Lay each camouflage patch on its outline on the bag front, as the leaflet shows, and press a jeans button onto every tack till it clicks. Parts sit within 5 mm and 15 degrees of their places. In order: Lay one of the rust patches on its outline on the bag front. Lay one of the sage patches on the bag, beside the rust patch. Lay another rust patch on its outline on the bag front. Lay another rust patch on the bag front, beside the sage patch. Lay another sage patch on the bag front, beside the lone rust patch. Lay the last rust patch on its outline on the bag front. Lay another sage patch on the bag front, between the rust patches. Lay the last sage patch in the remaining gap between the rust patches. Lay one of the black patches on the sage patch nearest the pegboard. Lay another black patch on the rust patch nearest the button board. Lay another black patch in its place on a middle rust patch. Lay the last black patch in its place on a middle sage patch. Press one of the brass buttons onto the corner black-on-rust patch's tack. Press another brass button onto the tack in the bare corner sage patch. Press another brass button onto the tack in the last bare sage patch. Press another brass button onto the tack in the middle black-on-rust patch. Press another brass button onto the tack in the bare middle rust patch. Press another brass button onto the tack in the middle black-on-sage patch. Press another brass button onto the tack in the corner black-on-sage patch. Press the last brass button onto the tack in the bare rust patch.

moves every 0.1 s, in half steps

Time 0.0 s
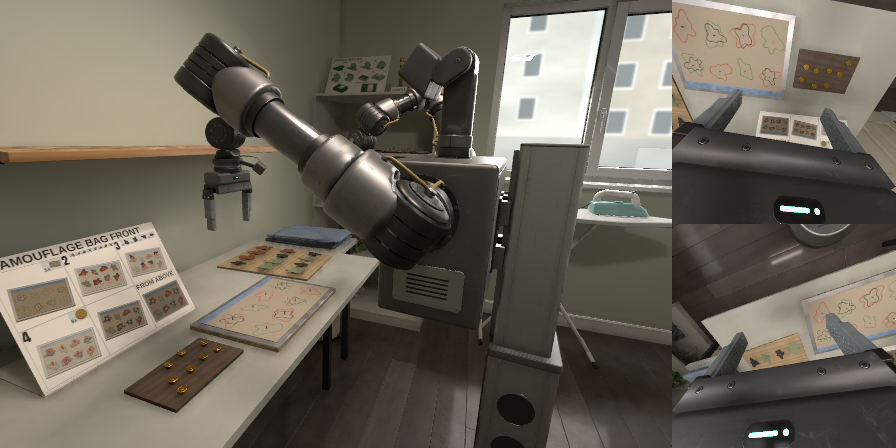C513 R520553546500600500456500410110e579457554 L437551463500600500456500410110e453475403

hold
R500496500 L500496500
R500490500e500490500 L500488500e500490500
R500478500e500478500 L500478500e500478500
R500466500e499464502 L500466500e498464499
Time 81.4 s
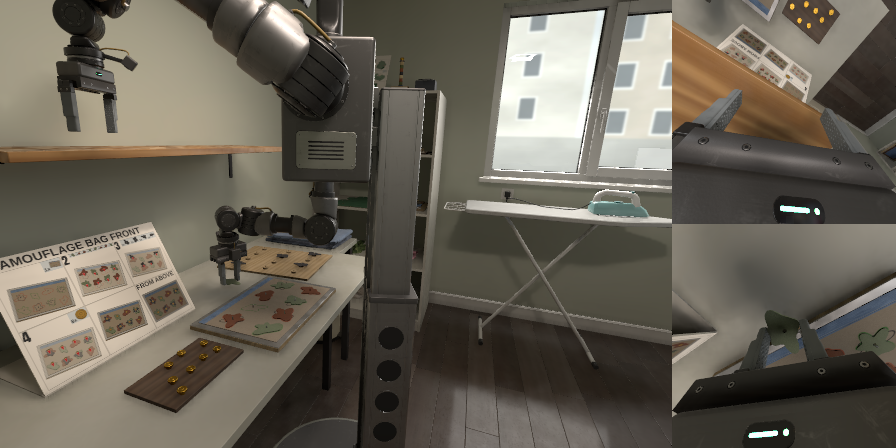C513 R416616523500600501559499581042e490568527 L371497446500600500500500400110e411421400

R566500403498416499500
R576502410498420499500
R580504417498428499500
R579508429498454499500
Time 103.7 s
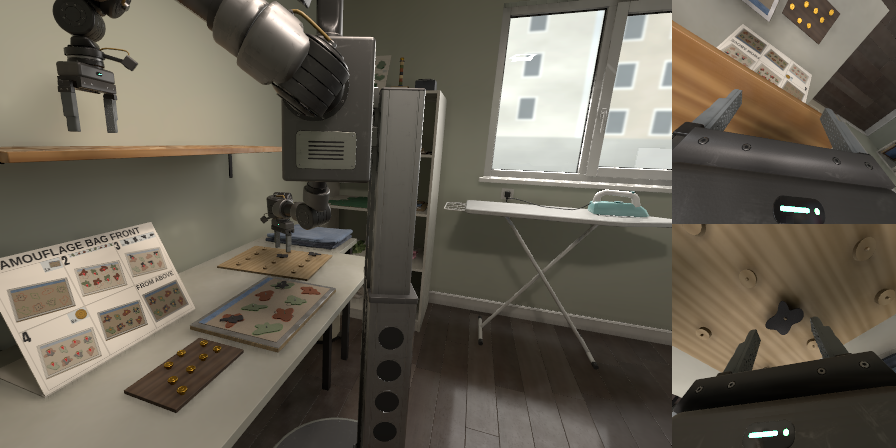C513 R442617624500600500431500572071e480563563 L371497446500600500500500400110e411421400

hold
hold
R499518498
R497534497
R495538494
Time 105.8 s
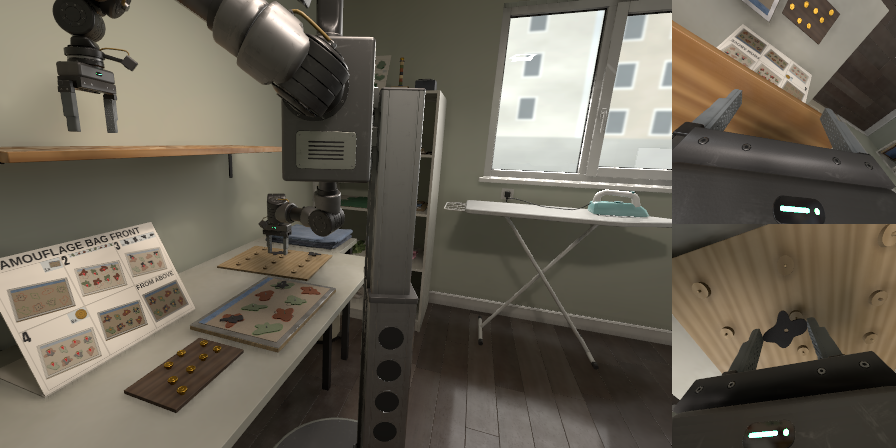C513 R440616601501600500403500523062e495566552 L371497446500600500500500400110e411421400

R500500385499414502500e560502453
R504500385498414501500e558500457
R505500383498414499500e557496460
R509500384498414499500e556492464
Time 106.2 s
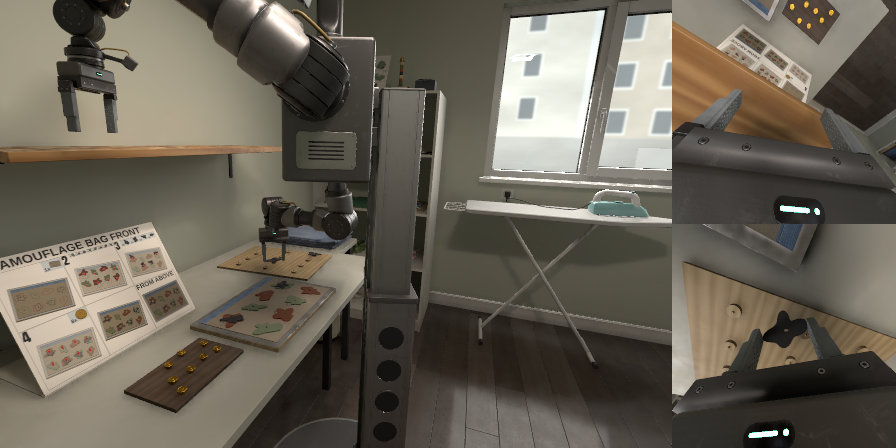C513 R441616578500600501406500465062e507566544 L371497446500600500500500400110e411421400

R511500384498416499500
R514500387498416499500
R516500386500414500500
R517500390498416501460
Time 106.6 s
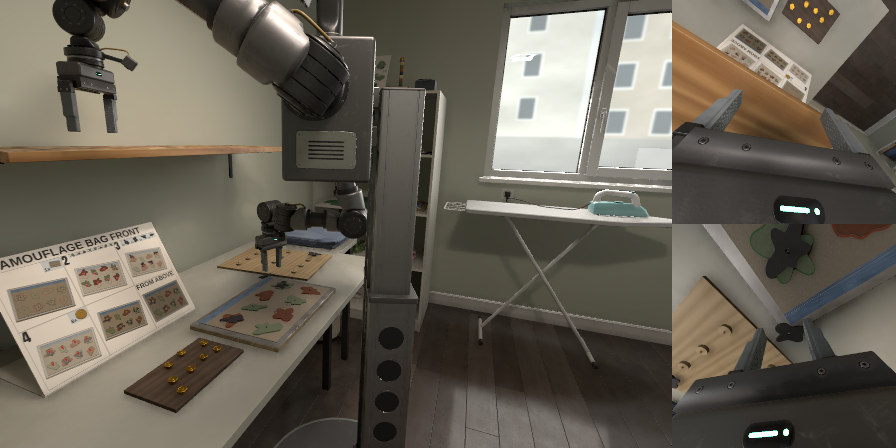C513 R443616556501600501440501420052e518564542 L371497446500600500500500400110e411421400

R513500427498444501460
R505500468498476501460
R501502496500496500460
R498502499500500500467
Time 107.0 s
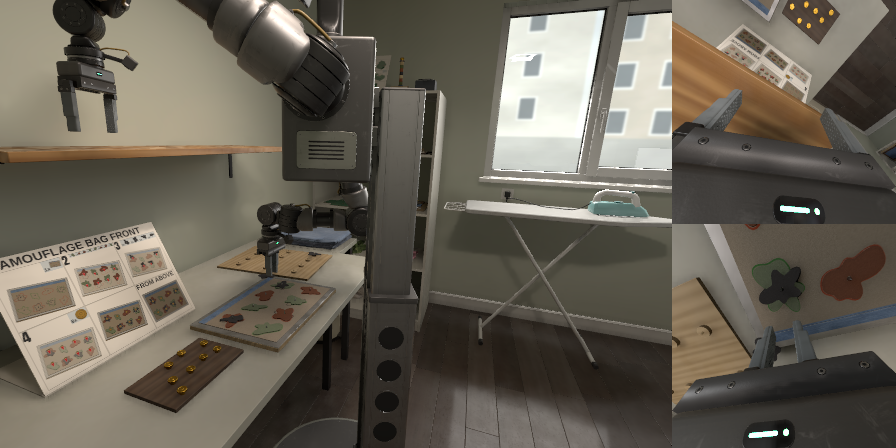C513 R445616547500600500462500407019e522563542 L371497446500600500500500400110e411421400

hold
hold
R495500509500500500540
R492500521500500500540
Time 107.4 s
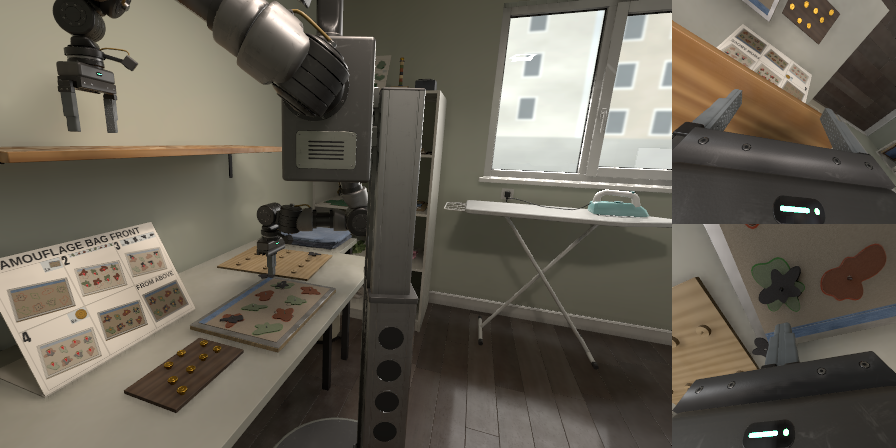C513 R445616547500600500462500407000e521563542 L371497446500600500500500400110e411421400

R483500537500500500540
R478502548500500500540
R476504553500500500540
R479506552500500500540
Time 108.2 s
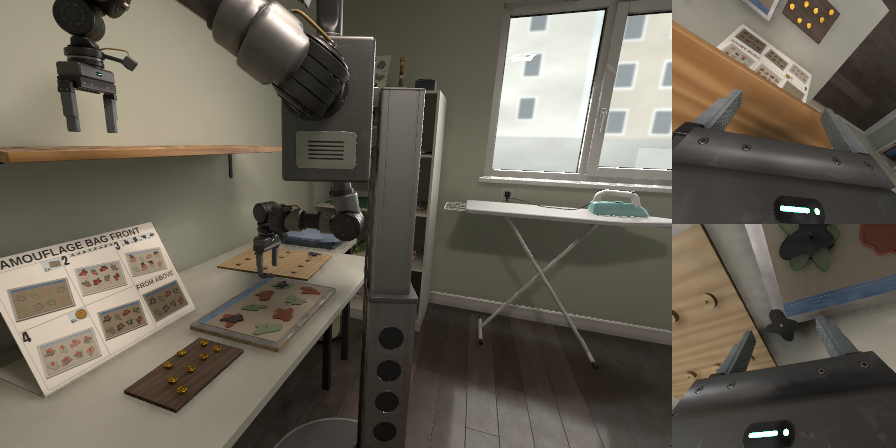C513 R438617561500600500462500407085e511566538 L371497446500600500500500400110e411421400

hold
hold
hold
R502502501500494500469
R503504503500486500500
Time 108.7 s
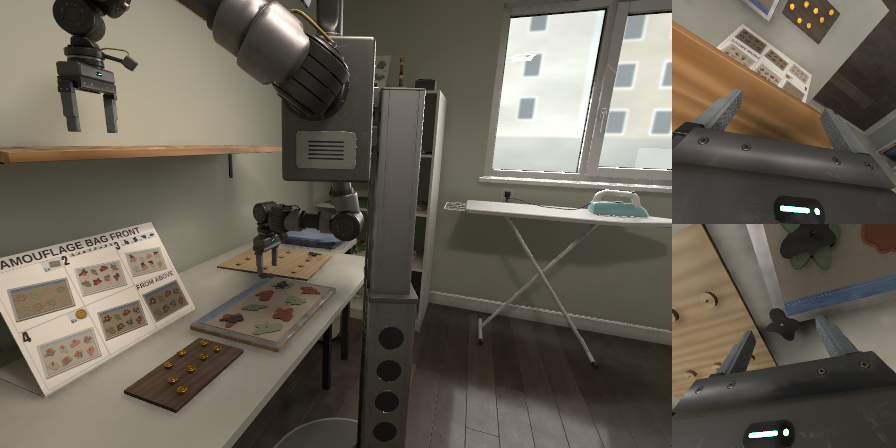C513 R438617561500600500464500407083e511566538 L371497446500600500500500400110e411421400

R505508506500476500500
R504508507500470500500
R504510507500466500500
R504510507500464500500
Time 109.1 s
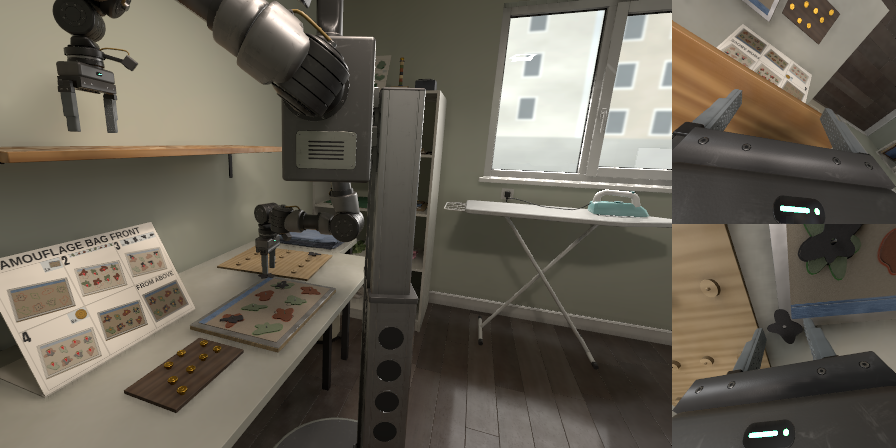C513 R439619563500600500482500402054e511566535 L371497446500600500500500400110e411421400

R506512508500464500500
R505512510500464500500
R506510508500468500500
R505508506502474501500
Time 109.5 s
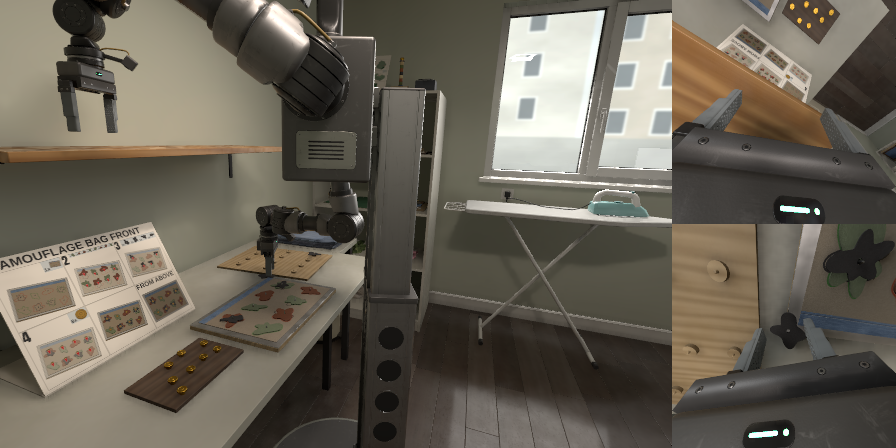C513 R440621564500600499505499400054e510566531 L371497446500600500500500400110e411421400

R503514503502484501500
R501520502
R500518500
R500510500
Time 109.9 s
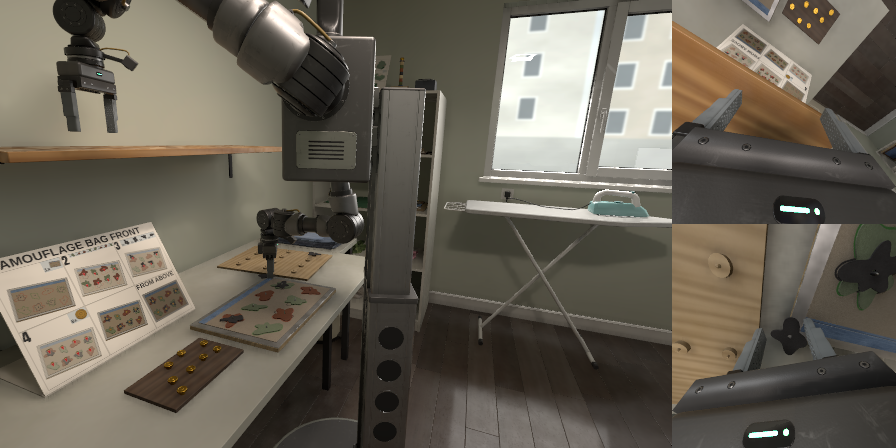C513 R441624565500600500513500401054e509566530 L371497446500600500500500400110e411421400

hold
hold
hold
R500504500500502500460
R500504500500502500460
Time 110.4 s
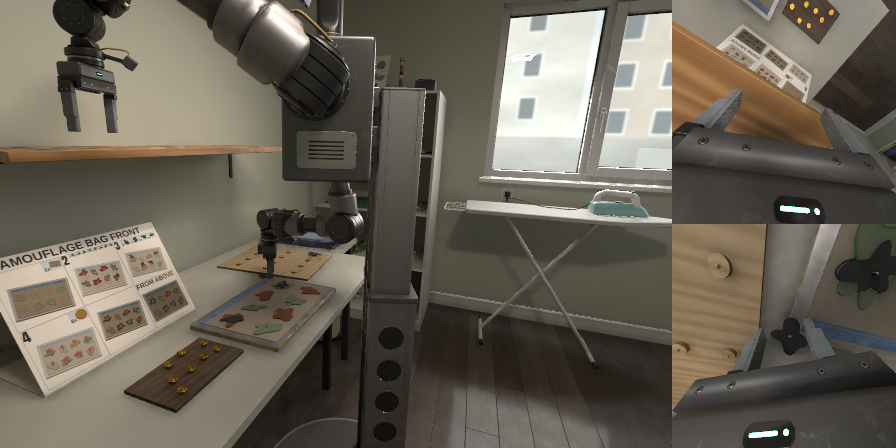C513 R441624565500600500512500401053e509566530 L371497446500600500500500400110e411421400

R500504500500500500460
R499504504502500501460
R499504502502500501469
hold
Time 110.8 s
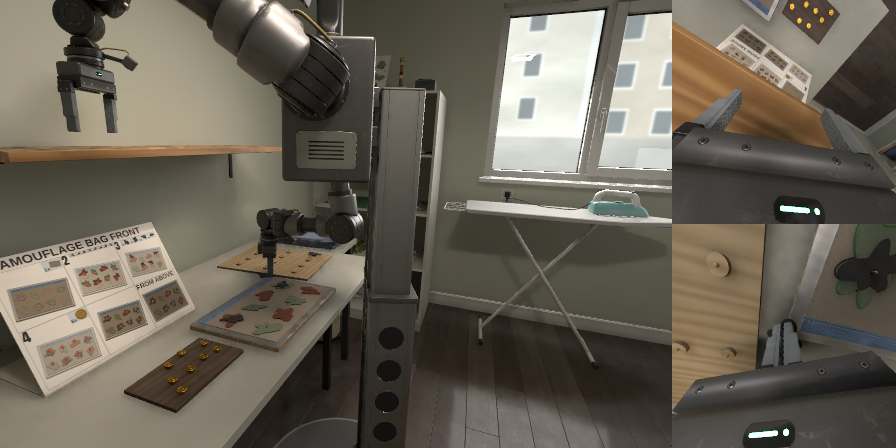C513 R440624564500600500512500401000e509566529 L371497446500600500500500400110e411421400

hold
hold
R501498502
R501486502
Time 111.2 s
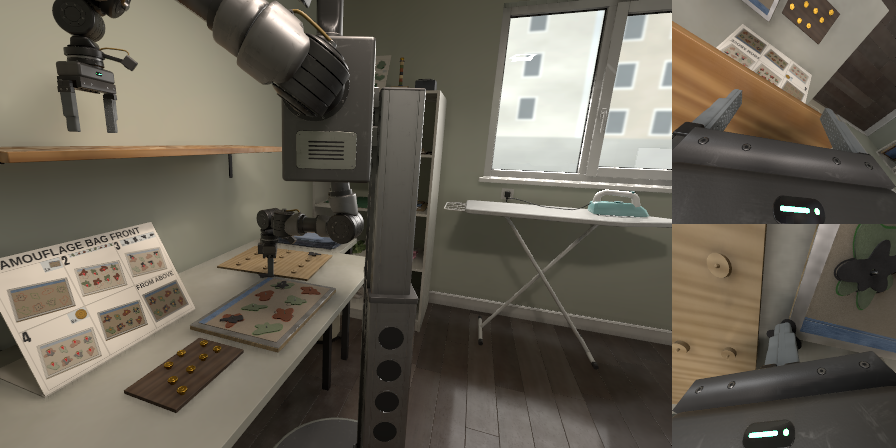C513 R441624565500600500512500401000e509566529 L371497446500600500500500400110e411421400

R503468490500502500500
R506452471500506500500
R515456442500510500500
R521472414500516500500
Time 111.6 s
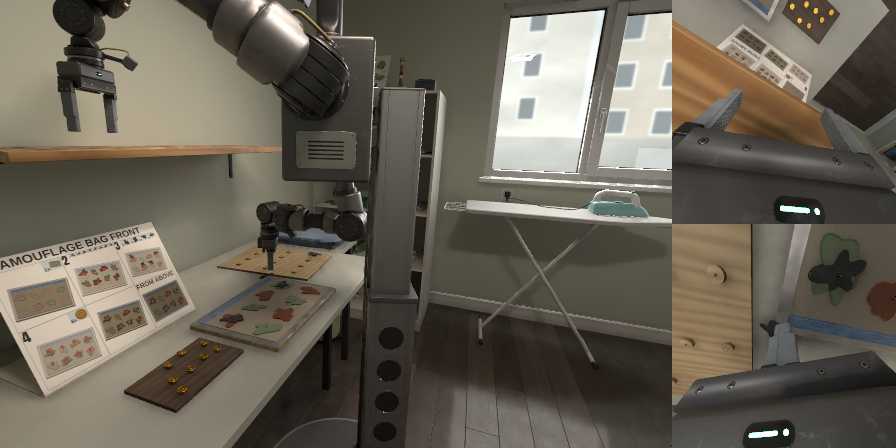C513 R442616557500600501508501400000e515565533 L371497446500600500500500400110e411421400

R526492395500520500500
R528500389498522499500
R528500389498520499500
R529500388498520501500
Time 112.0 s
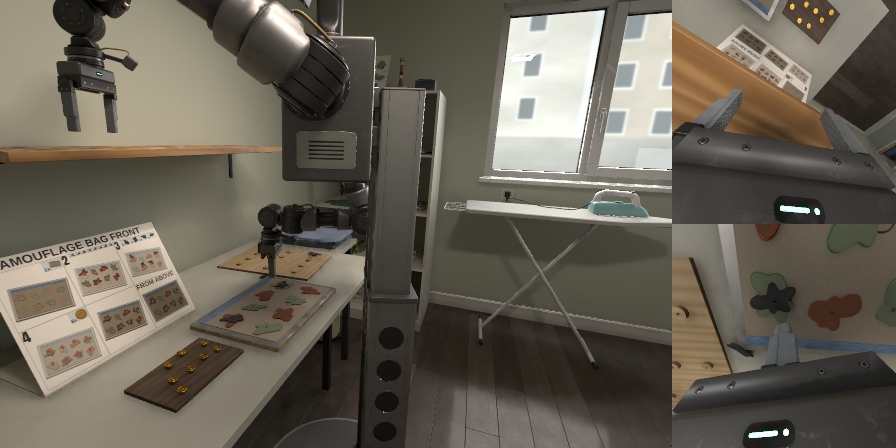C513 R448616536500600501494501400000e524562543 L371497446500600500500500400110e411421400

R533500387498520501500
R535500387498522501500
R537500388498522499500
R541500389498522499500
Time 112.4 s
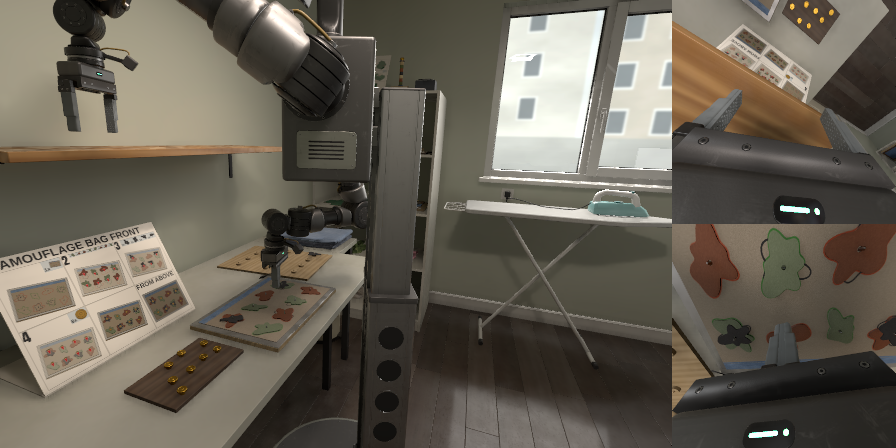C513 R455616515500600501479501402000e520560558 L371497446500600500500500400110e411421400

R544500392498520499500
R548502393498518499500
R549504404498512499500
R547506416
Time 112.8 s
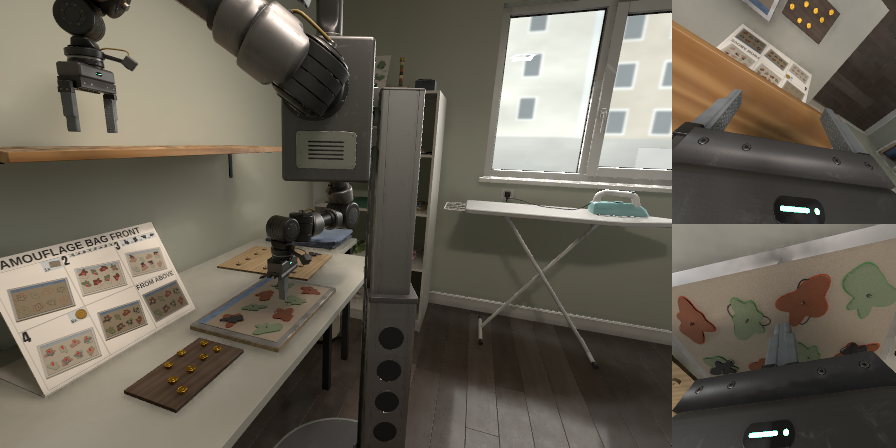C513 R464616496499600501469501405000e507563562 L371497446500600500500500400110e411421400

R537506436
R525504455
R514502475
R507502490498502499500
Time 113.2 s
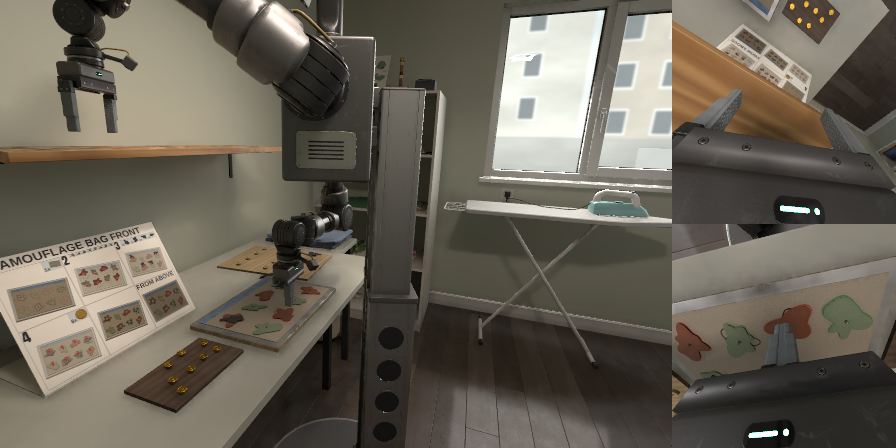C513 R469617489500600501469501405000e501564559 L371497446500600500500500400110e411421400

hold
R500500500
hold
hold
hold
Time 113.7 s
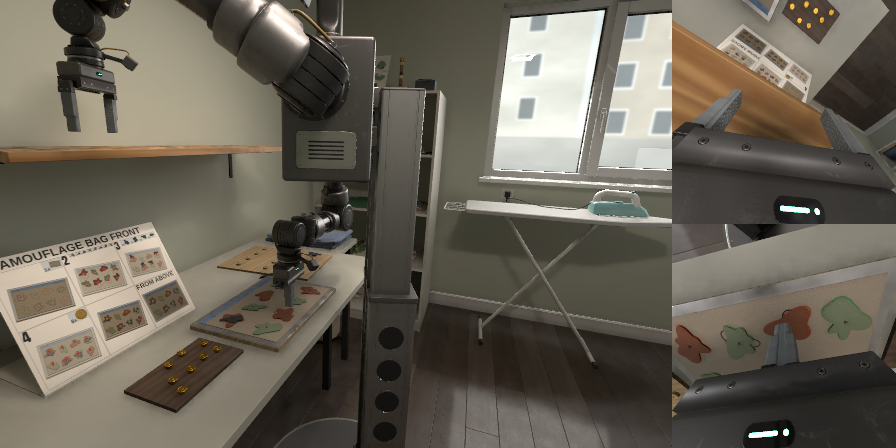C513 R469617488500600500468500405000e502564559 L371497446500600500500500400110e411421400

R494498513500502500540
R487496532500506500540
R477494558500512500540
R467494578500518500540
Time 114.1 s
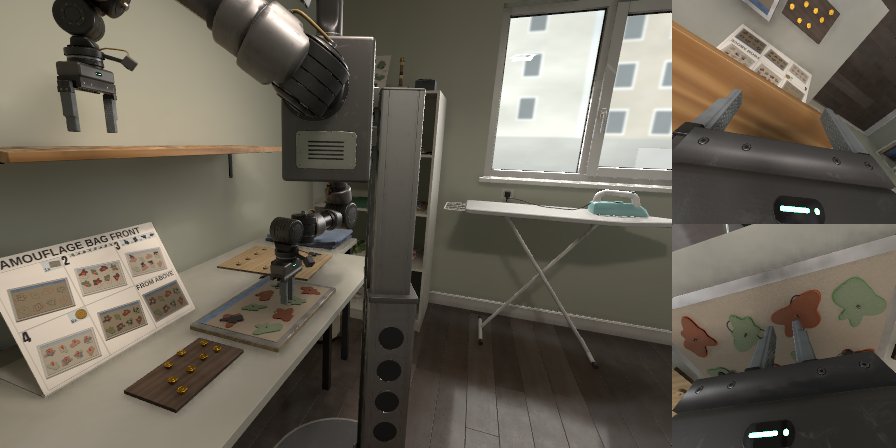C513 R466616496500600500463500407032e505563562 L371497446500600500500500400110e411421400

R459496597500522500540
R454496607500524500540
R451498613502524501532
R448498616502526501500
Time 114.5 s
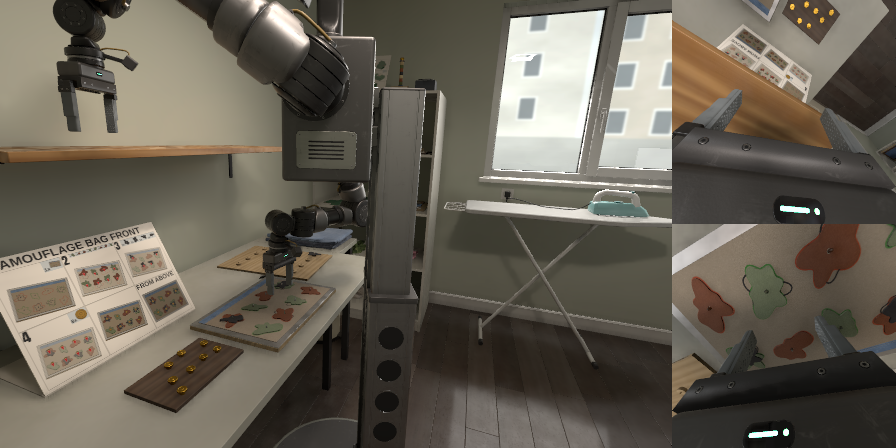C513 R457616516501600499449500414085e519560561 L371497446500600500500500400110e411421400

R449500617501526502500
R451500617501526502500
R451502617502526501500
R449502617502526501500
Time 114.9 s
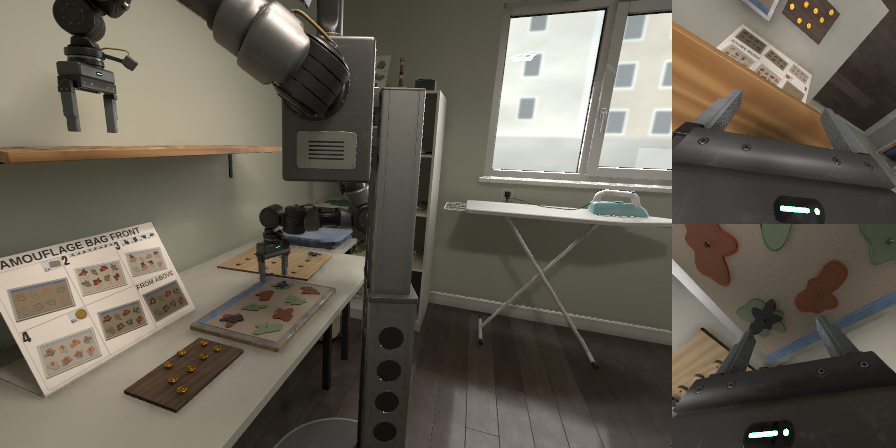C513 R448616539500600499435499424085e525561547 L371497446500600500500500400110e411421400

R450502615502524501500
R452502613502522501500
R455504606502516501500
R462506589
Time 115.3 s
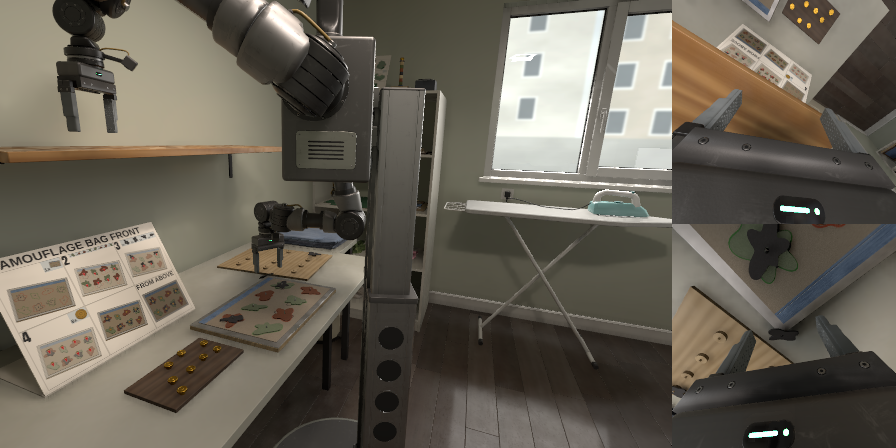C513 R439616560500600499426499433085e514565539 L371497446500600500500500400110e411421400

R471508562
R480504540
R490502520
hold
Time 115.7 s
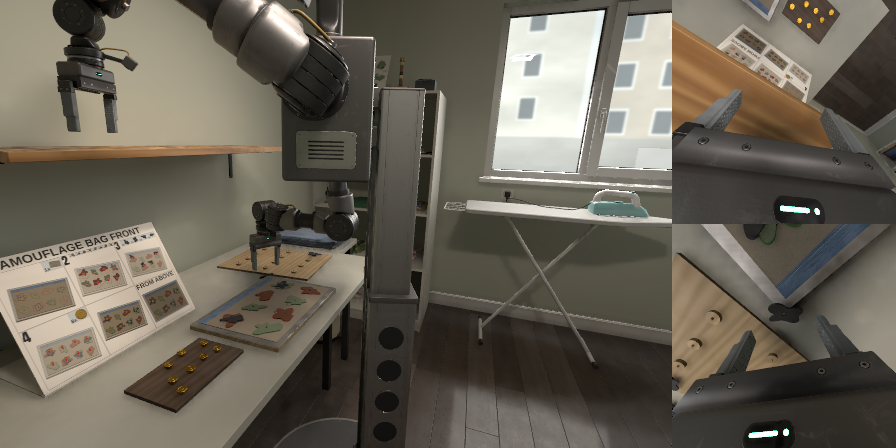C513 R436617567500600499426499433085e506567539 L371497446500600500500500400110e411421400

hold
hold
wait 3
R503512490501500498478
R503524482
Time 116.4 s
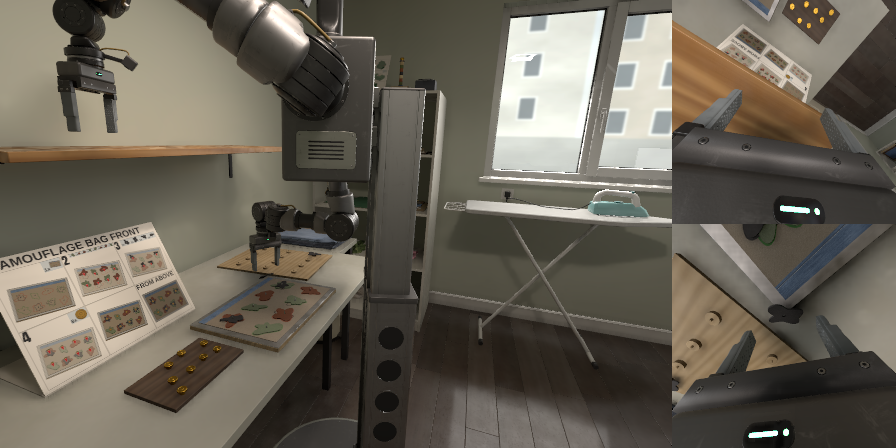C513 R436619566500600500426500433085e507566540 L371497446500600500500500400110e411421400

R503532484
R502532492
R500530500
R500528500
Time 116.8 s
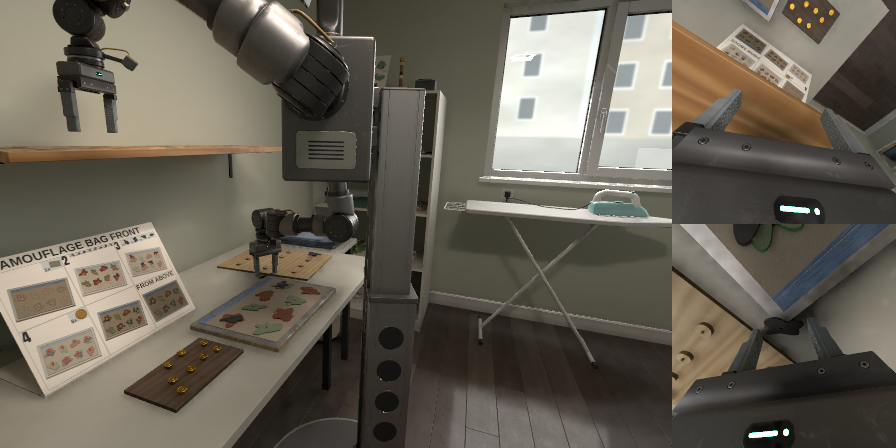C513 R436625565501600500426500433063e506567536 L371497446500600500500500400110e411421400

R500520500
hold
R500502500
hold
R500500500500500500460
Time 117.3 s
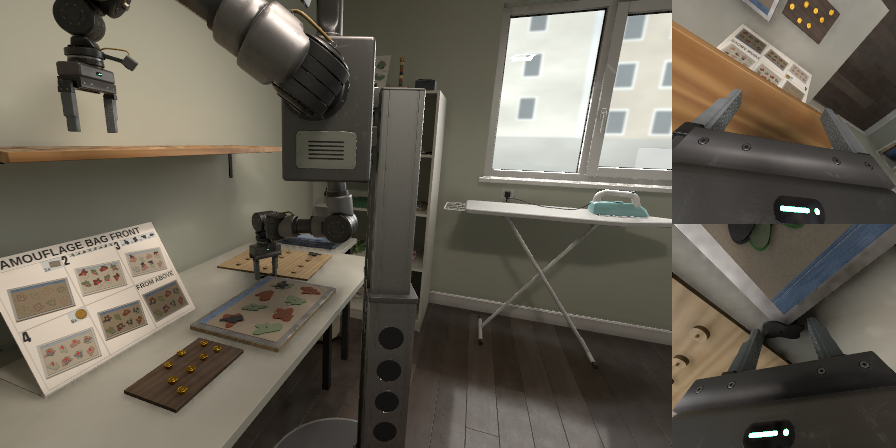C513 R436627565501600500426500433063e505567534 L371497446500600500500500400110e411421400

R500500500500500500460
R500500500500500500460
R500500500500500500460
R500500500500500500490
R500500500500500500490
R498496501500500500490
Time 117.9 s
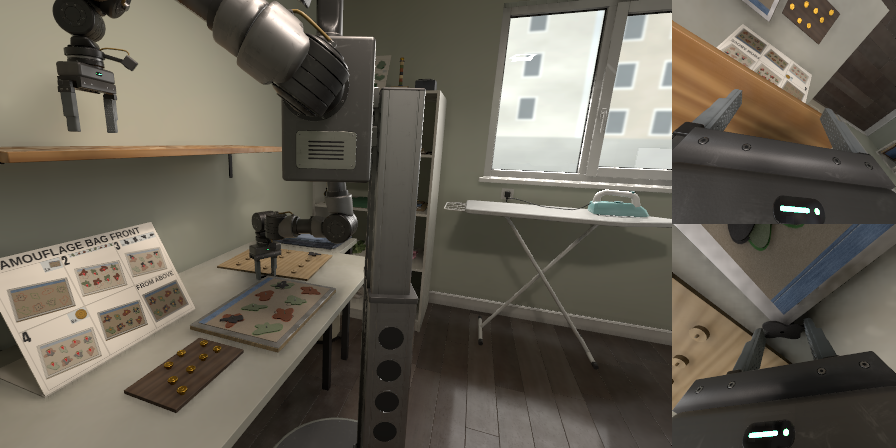C513 R436627565501600500426500433054e505567534 L371497446500600500500500400110e411421400

R493490502
R479486502500496500500
R458490500500488500500
R444496500500482500500
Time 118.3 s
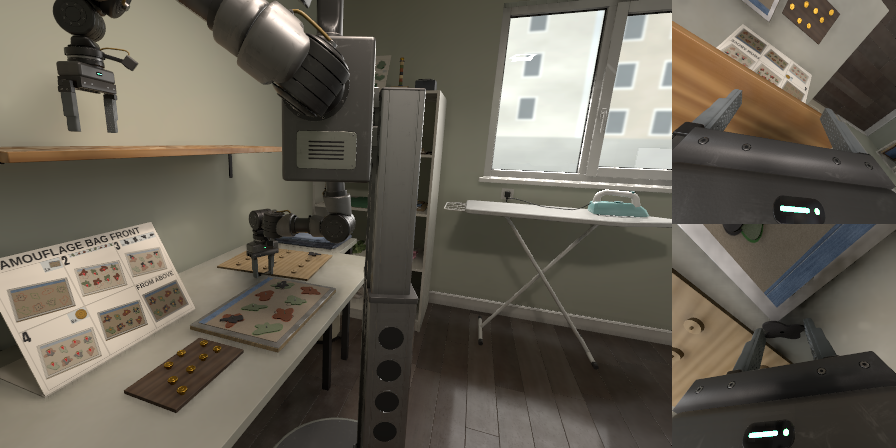C513 R432625565501600500428500431054e502567537 L371497446500600500500500400110e411421400

R437502501500480500500
R448506499499484502500
R465510500
R485516500500496500500
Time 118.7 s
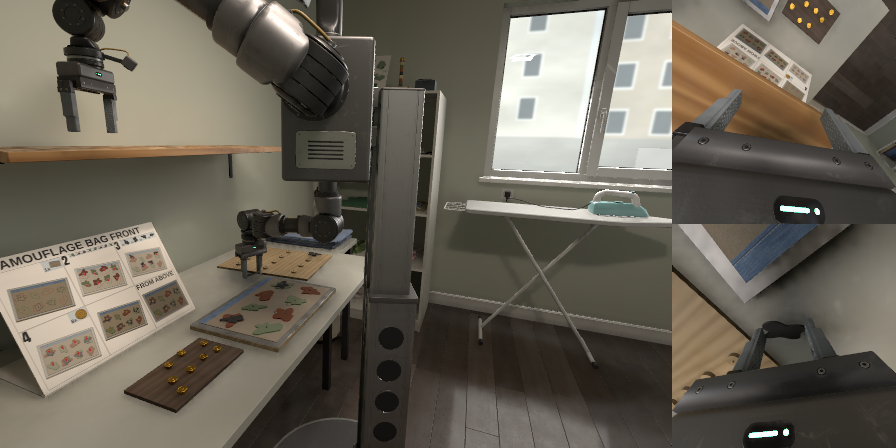C513 R422626565500600500435500424054e493568538 L370497446500600500500500400110e411421400

R496518499
R501516498500500500500
hold
R498506499500500500513
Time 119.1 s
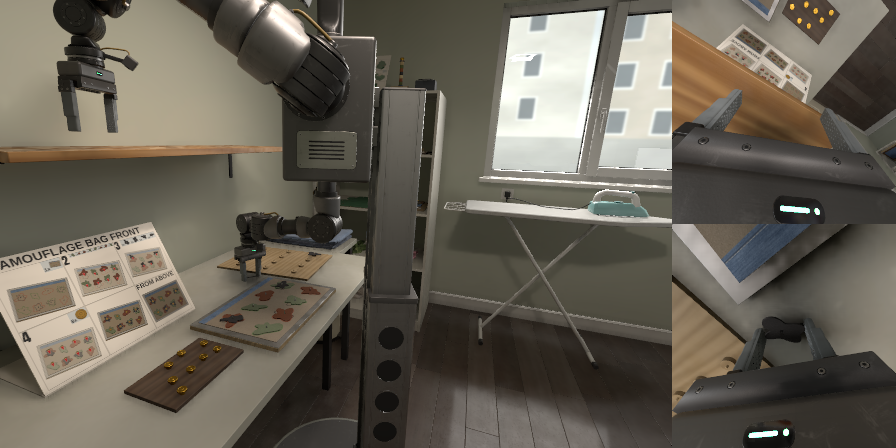C513 R422629565500600500436500423054e492568537 L371497446500600500500500400110e411421400

hold
hold
hold
hold
hold
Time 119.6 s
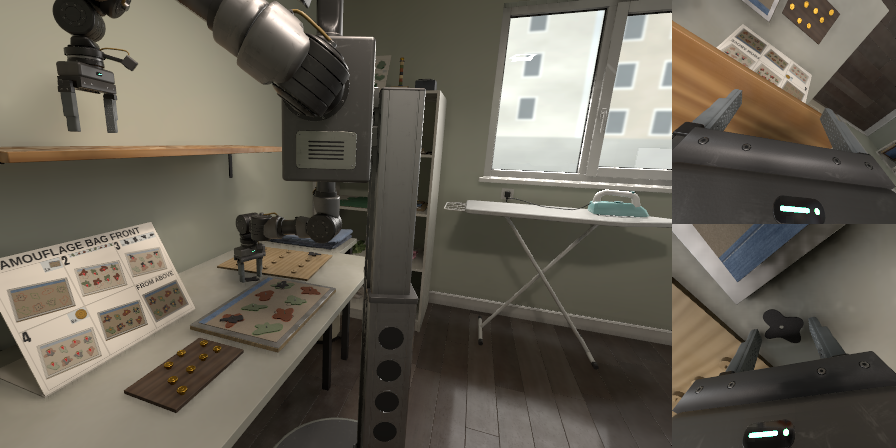C513 R421629565500600500436500423067e492568537 L371497446500600500500500400110e411421400

hold
hold
R499500502500486500500
R499500504500472500500
R498500501500474500500
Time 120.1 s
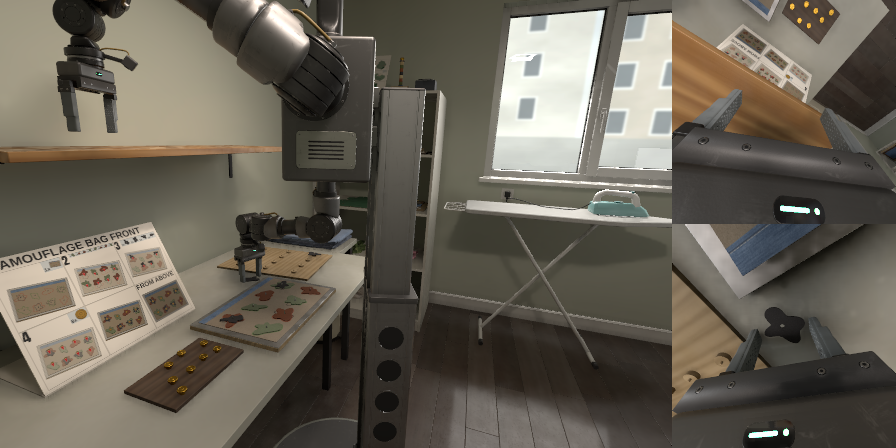C513 R421629565500600500445500417067e492568537 L371497446500600500500500400110e411421400

hold
hold
hold
R500500500500500500460
R500500500500500500460
R500500500500500500460
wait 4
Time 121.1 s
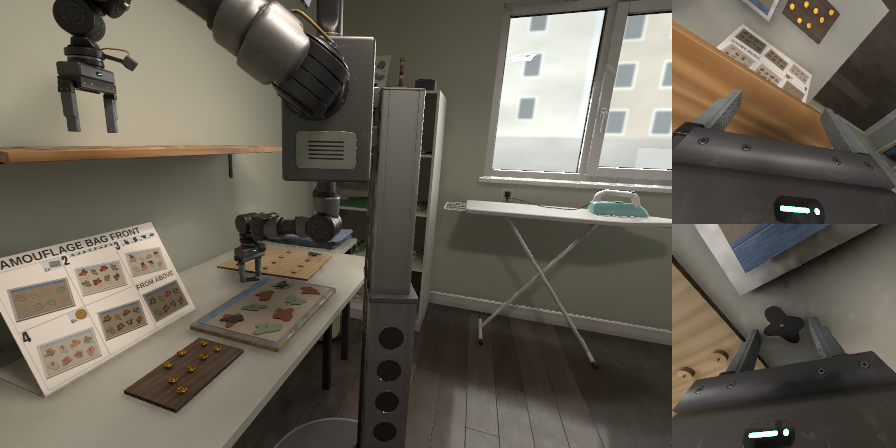C513 R421629565500600500447500415064e492568537 L371497446500600500500500400110e411421400

R502500501500500500460
R502500501500500500490
R500500500500500500490
R500494500500500500490
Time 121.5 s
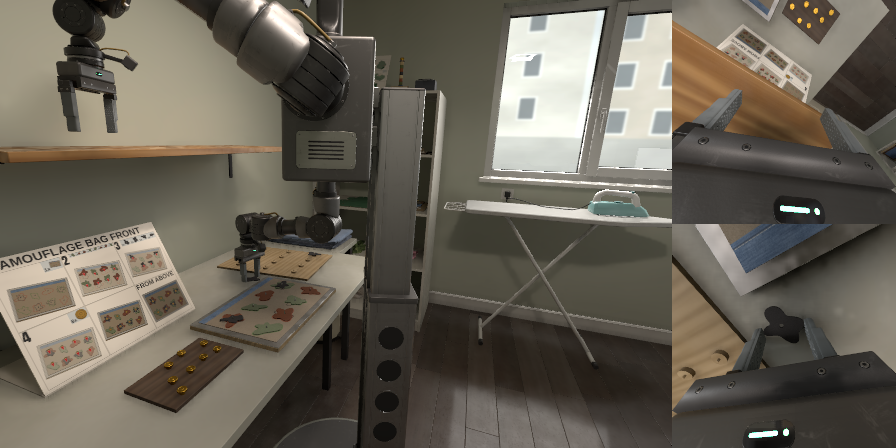C513 R421629565500600500447500415055e492568537 L371497446500600500500500400110e411421400

R500480500
R501460496
R503438488
R510438467500508500500
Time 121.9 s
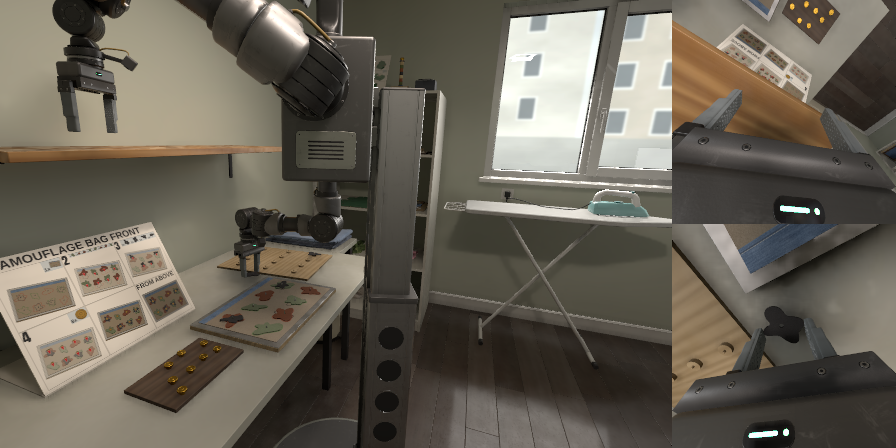C513 R421622564500600500447500415055e494568540 L371497446500600500500500400110e411421400

R518452439500520500500
R526476412500530500500
R532492397498532499500
R536498390498532499500
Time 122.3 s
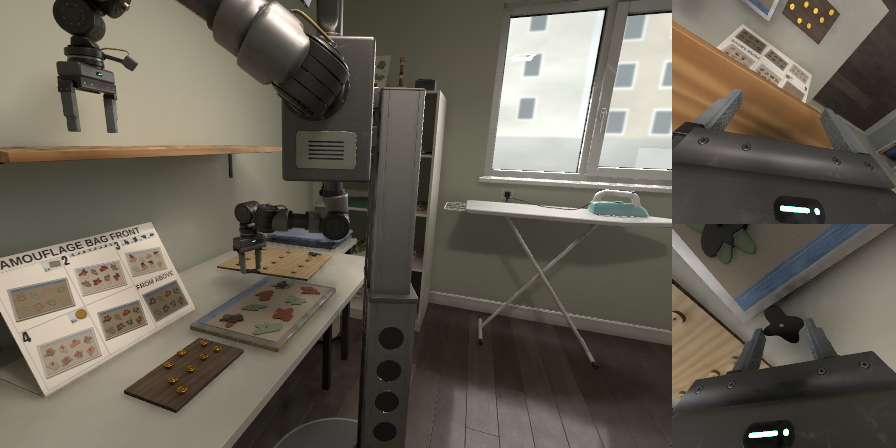C513 R426616550500600501434501425055e502567545 L371497446500600500500500400110e411421400

R539500388498532501500
R541500389499530502500
R543500389498528501500
R548500393498522499500e494494534
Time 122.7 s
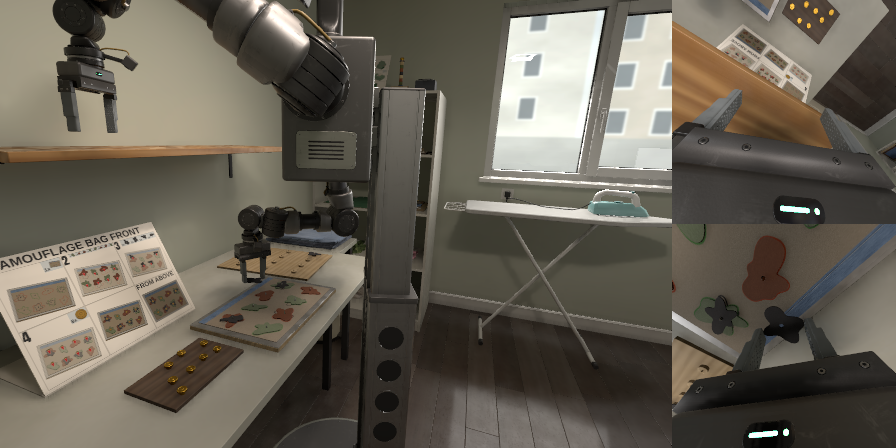C513 R434616528500600501420500440055e506565552 L371497446500600500500500400110e411421400

R550500394e487496530
R555502395498506499500e480498525
R561500399
R567500405
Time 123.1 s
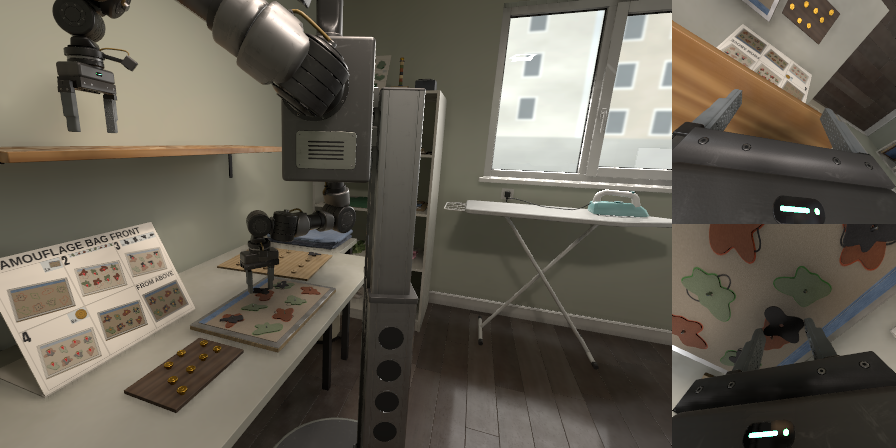C513 R444616509500600501417500445055e502565558 L371497446500600500500500400110e411421400

R574502411
R575504422
R570506437
R557506454
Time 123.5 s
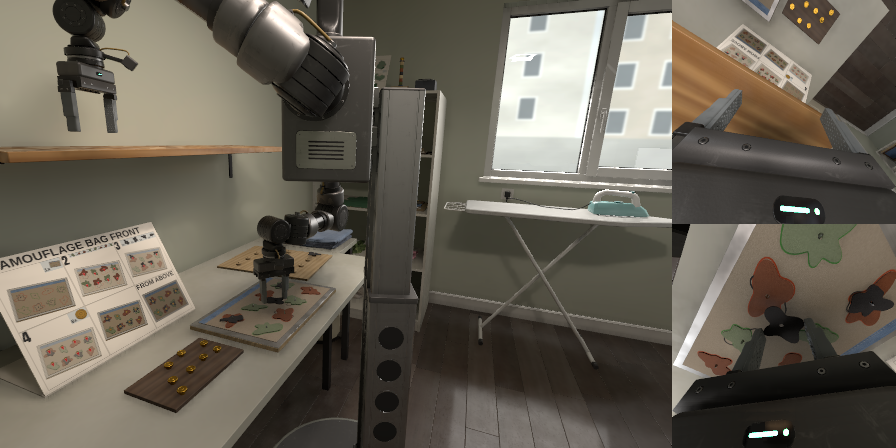C513 R459617494500600500417500445055e496564561 L371497446500600500500500400110e411421400

R540504470
R522502483
hold
R503500497
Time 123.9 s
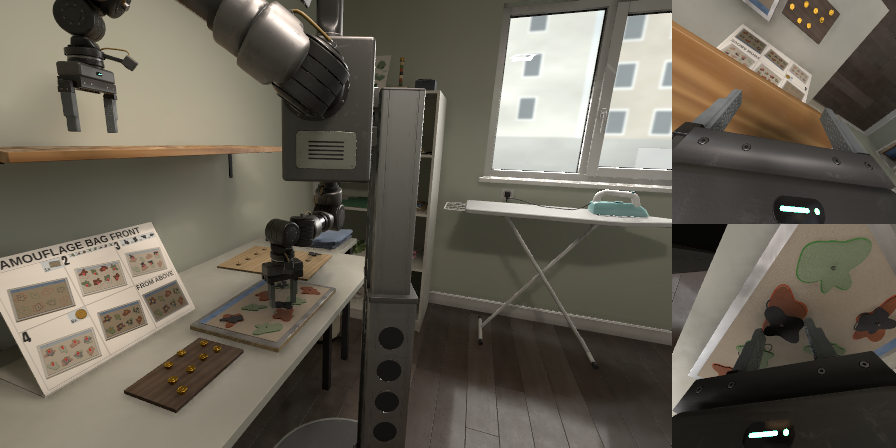C513 R464617490500600500417500445055e495565561 L371497446500600500500500400110e411421400

hold
R500500500
hold
hold
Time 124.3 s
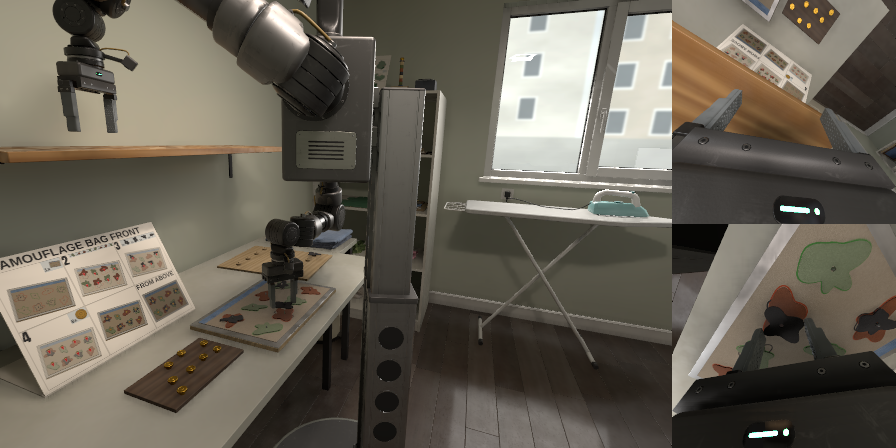C513 R464617490500600500417500445055e495565561 L371497446500600500500500400110e411421400

hold
R498512499500498500500
R498524499
R498526499
R499520502
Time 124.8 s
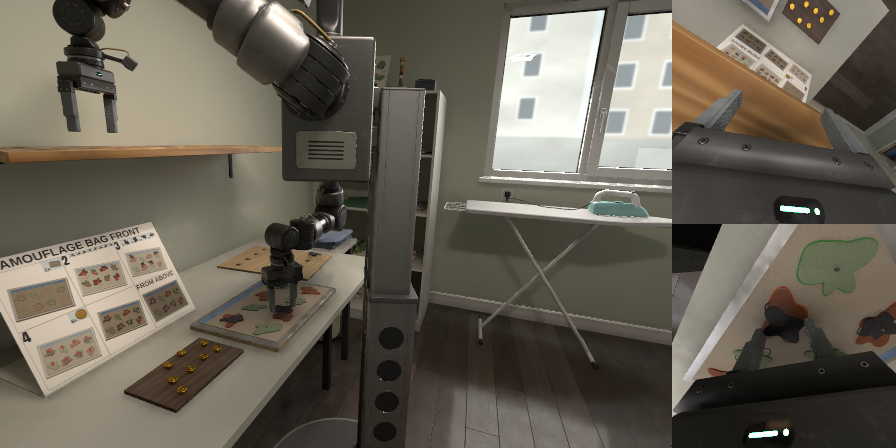C513 R464621490500600500417500444055e497565559 L371497446500600500500500400110e411421400

R500516500
R500514500500500500510
R500510500500500500508
hold
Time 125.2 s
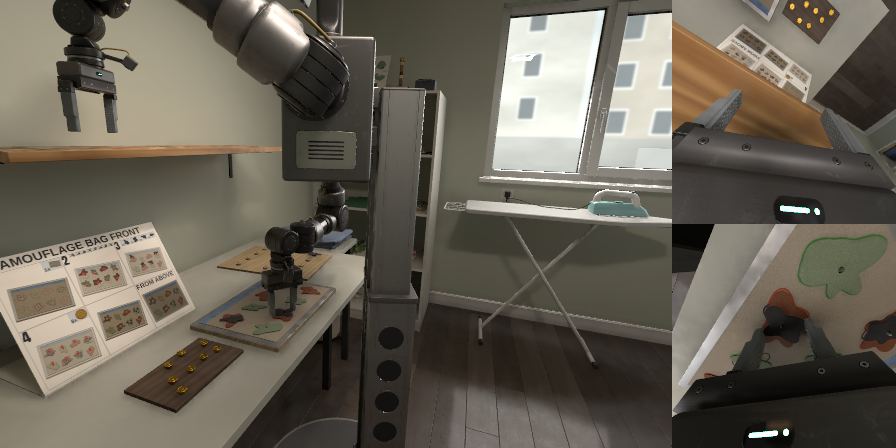C513 R464623490500600500417500444056e498565559 L371497446500600500500500400110e411421400

hold
R500498500
R500484500
R499470504500498500494
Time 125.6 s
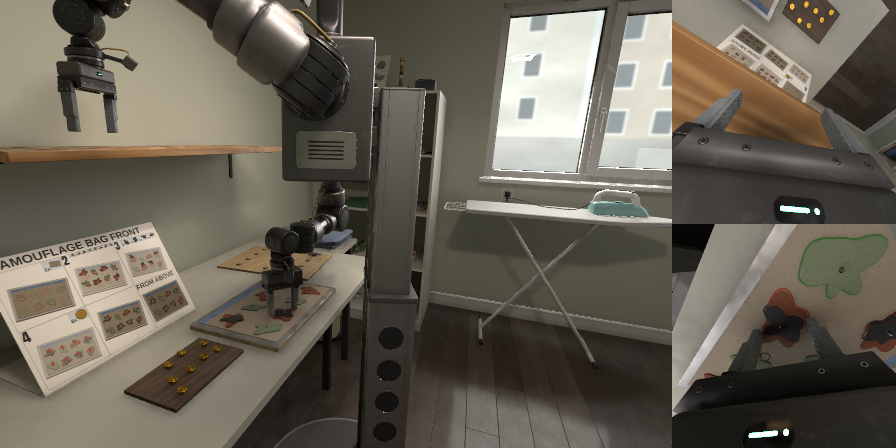C513 R464623490500600500417500444063e498565559 L371497446500600500500500400110e411421400

R492462521500492500500
R485464544500486500500
R478476575500474500500
R471490598500466500500
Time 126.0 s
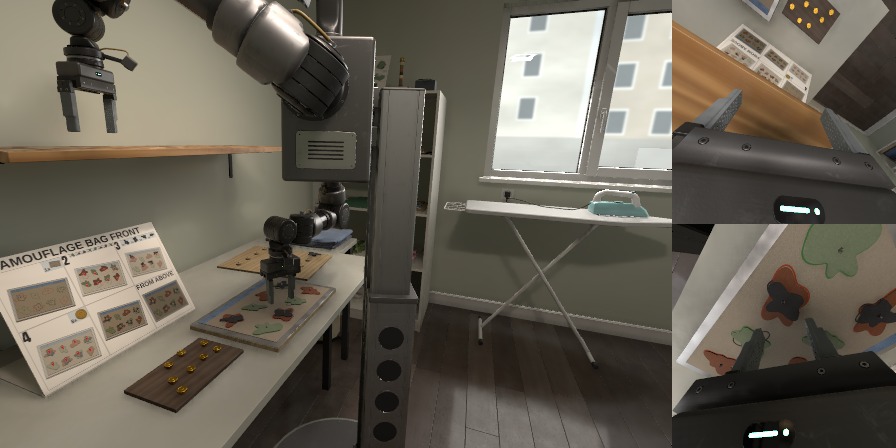C513 R461616497500600500423500436057e500563564 L370497446500600500500500400110e411421400

R470498612500460500500
R468500618502458501500
R471500621502456501500
R476502620501458502500
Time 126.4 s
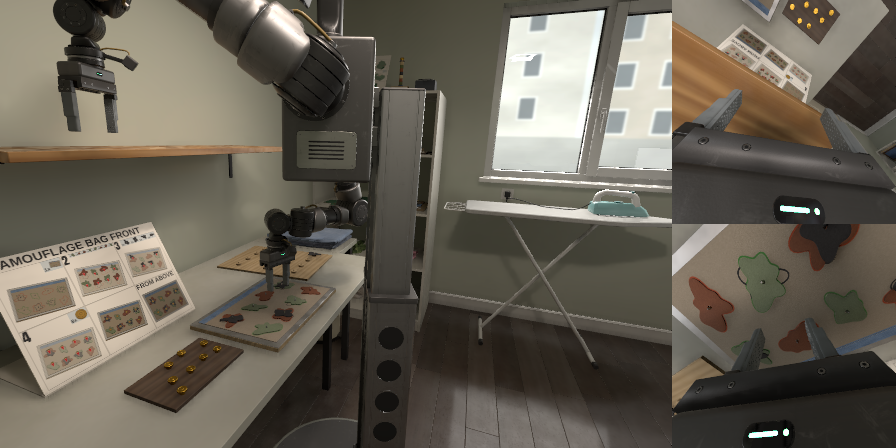C513 R455615519501600499443500418057e517560564 L371497446500600500500500400110e411421400

R480502625501458502500
R486502627502458501500
R490502626504458501500
R495502626504458501500
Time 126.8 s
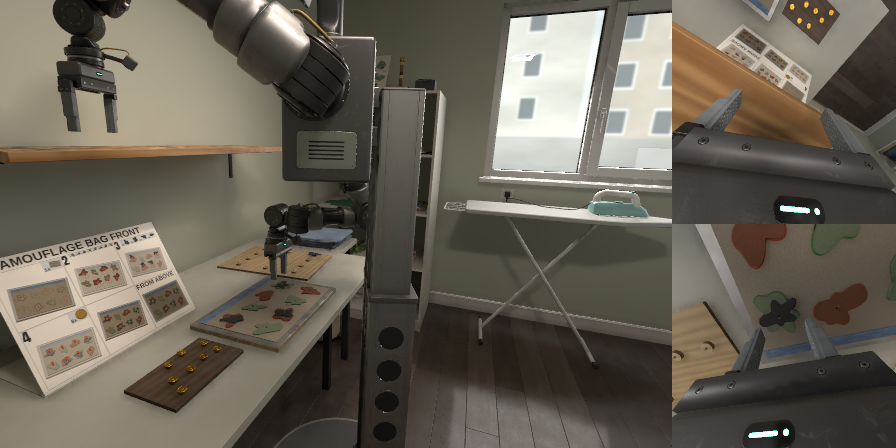C513 R452615543500600499468499405057e527560547 L371497446500600500500500400110e411421400

R499502627502458501500
R505502626502458499500
R509502626502458499500
R514502623502458499500e446516491
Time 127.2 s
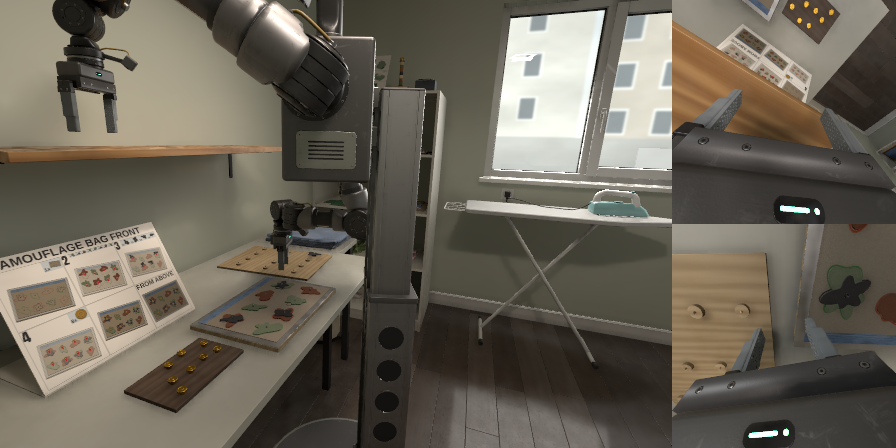C513 R453615568500600499496499400057e520563536 L371497446500600500500500400110e411421400

R519502622502458501500e441516502
R525502622502458501500e440516512
R527500620502458501500e438514521
R530500619502458499500e439510532
